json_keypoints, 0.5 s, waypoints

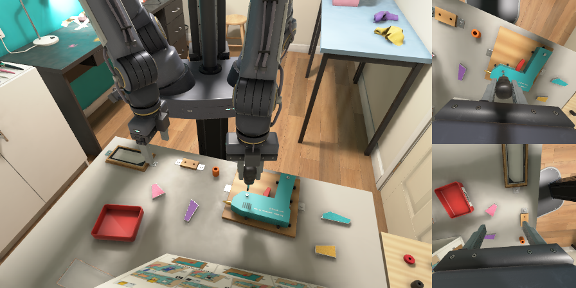R 371 -159 149, 0 0 -100, -94 35 0, 80. L 468 77 132, 2 2 -100, 10 99 2, 31. Base. Camera 850 -16 616, -72 2 -70, 6 100 -2
{"right": {"points": [370.8, -159.9, 269.0, 417.6, -177.2, 149.0, 323.8, -141.7, 149.1]}, "left": {"points": [465.6, 74.3, 252.3, 470.4, 102.3, 133.0, 465.4, 51.6, 131.8]}, "base": [0.0, 0.0, 0.000]}

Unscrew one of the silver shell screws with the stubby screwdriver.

{"right": {"points": [370.3, -159.9, 268.5, 417.3, -177.3, 148.5, 323.5, -141.8, 148.5]}, "left": {"points": [465.1, 74.4, 244.7, 468.5, 87.1, 125.0, 466.3, 67.2, 124.5]}, "base": [0.1, -0.1, 0.001]}
